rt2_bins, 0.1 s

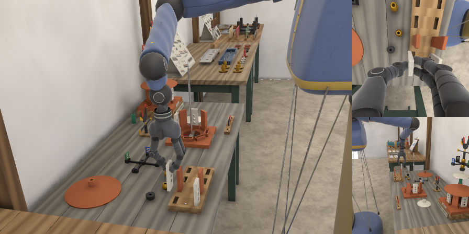R 588 202 162, -3 1 -100, -100 8 3, 6, tips 0 -15 176, 15 14 178, -15 15 177. Base. Camera 326 1249 784, 19 -91 -38, -98 -18 -6

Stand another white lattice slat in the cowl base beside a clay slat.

0 131 110 131 128 128 128 255 128 128 128 128 128 128 128 128 128 128 128 128
